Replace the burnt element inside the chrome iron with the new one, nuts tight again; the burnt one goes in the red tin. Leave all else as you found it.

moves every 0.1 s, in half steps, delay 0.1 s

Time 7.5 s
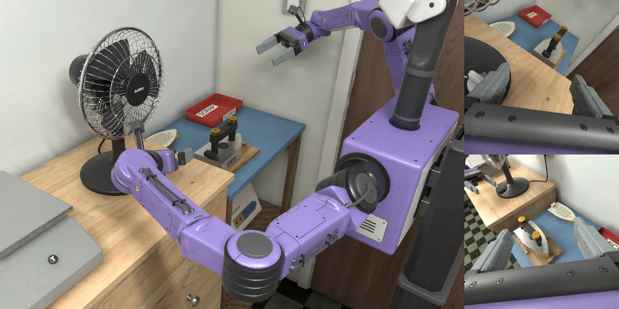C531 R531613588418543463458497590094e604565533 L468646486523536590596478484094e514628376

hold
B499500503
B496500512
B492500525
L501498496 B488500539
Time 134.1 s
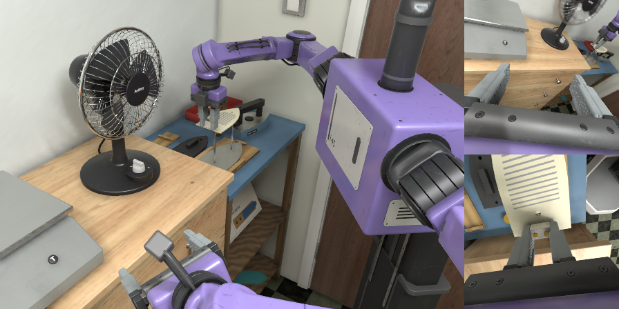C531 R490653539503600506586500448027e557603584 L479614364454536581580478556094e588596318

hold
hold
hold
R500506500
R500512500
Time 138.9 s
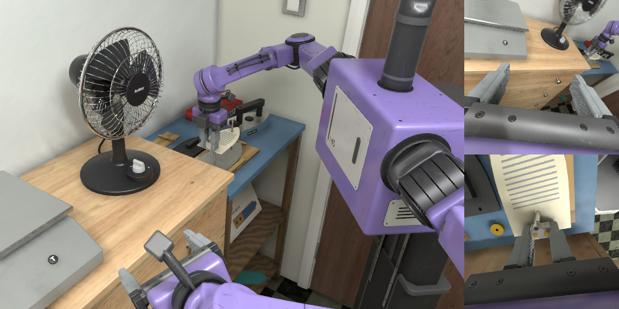C531 R491672539503600504585500448027e558605584 L479614365453536581580478556094e588596318

R500572500
R500562500
R500550500
R500534500
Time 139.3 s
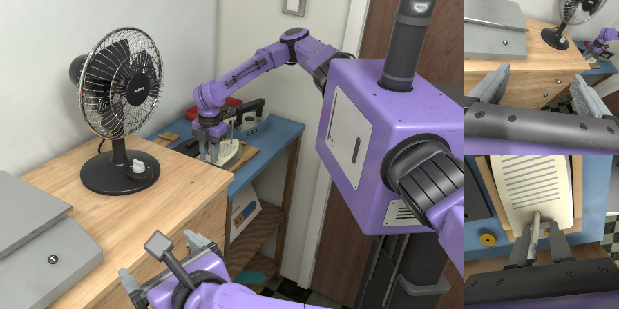C531 R491683539503600504586500448027e554601583 L479614365453536581580478556094e588596318

R502522500
R502512500
R500506500498500500519
hold
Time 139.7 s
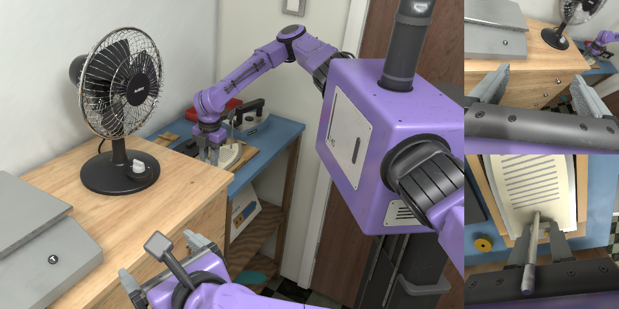C531 R491686539502600504586500448028e552599583 L479614364453536581580478556094e588596318

hold
hold
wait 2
R500486500
R500468500
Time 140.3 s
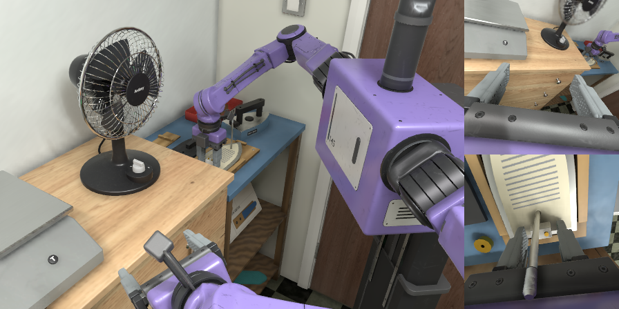C531 R491687539502600503586499448046e552599583 L479614364453536581580478556094e588596318

R500438500
R502412500
R502386500
R500370502500500502497
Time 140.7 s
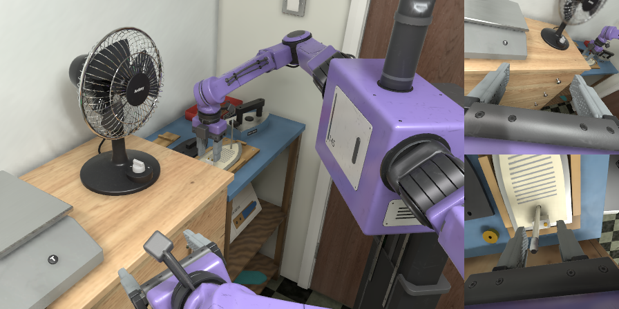C531 R491677539502600503585499448046e556603584 L479614365454536581580478556094e588596318

R496372511
R492386522
R483418542500500500500
R475450562
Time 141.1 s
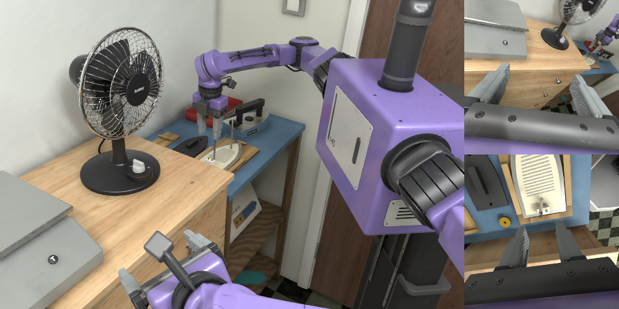C531 R490658540501600503585501448043e560607584 L479614364454536581580478556094e588596318

R466484588498500500500
R457508608
R452524623498500500500
R450532625
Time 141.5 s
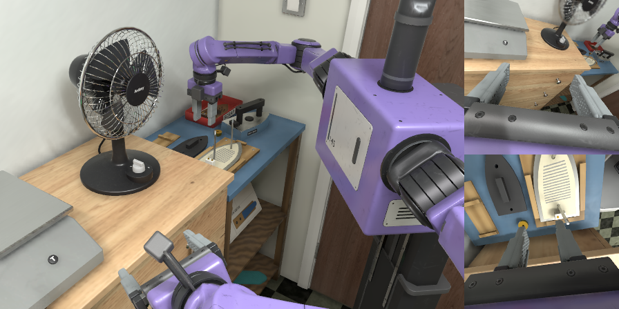C531 R485655553501600501585500448043e562608584 L479614364453536581580478556094e588596318

R453540617
R460550599500500502500
R469570575
R479588553
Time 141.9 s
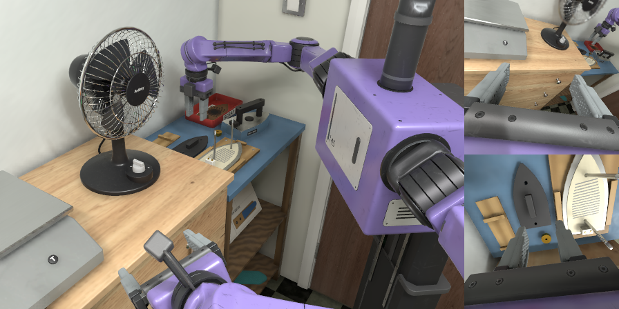C531 R478662571501600500585499448043e560607584 L479614365453536581580478556094e588596318

R487586531500500502500
R493570518
R497544507
hold
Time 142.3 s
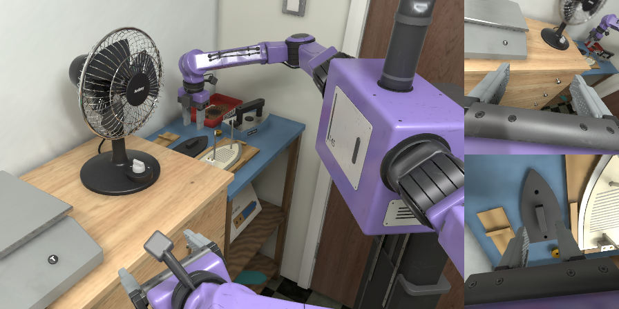C531 R476674576501600500585499448043e558605584 L478614365453536581580478556094e588596318

hold
hold
hold
R500510500500500500496
